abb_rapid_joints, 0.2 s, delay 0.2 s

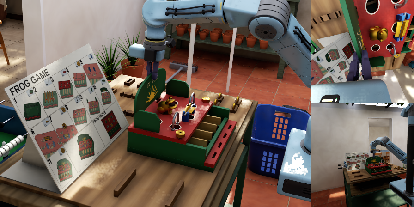R joints -47 44 -54 75 -117 -93 112, 611 186 210, 0 0 -100, -100 1 0, 6. Torso joints 533. Camera 147 1438 730, 31 -85 -42, -93 -36 5
MoveAbsJ [-47.2,44.3,-54.3,74.8,-116.7,-93.1,112.3], vmax, fine, tool0;
g_MoveTo 6.3;
Set_torso [532.5];

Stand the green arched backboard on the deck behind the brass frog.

MoveAbsJ [-47.2,44.4,-54.4,75.1,-116.7,-92.7,112.0], vmax, fine, tool0;
g_MoveTo 5.8;
